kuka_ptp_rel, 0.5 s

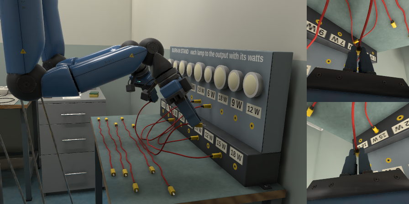R joints -2 -6 117 -19 -80 32, 500 -274 157, 50 -31 -81, 52 85 0, 11. L joints -35 2 107 -34 -95 64, 480 85 152, 48 35 -81, -58 81 1, 11. Torso joints 781. Base. Camera 186 -963 361, 27 94 -20, 96 -27 3

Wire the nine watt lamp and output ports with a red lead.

R: PTP_REL {A1 3.57, A2 2.32, A3 -1.58, A4 11.34, A5 3.46, A6 -19.13}
R: GRIP(0.0)
L: PTP_REL {A1 -1.14, A2 -1.91, A3 -8.28, A4 5.81, A5 18.72, A6 -11.20}
L: GRIP(0.0)
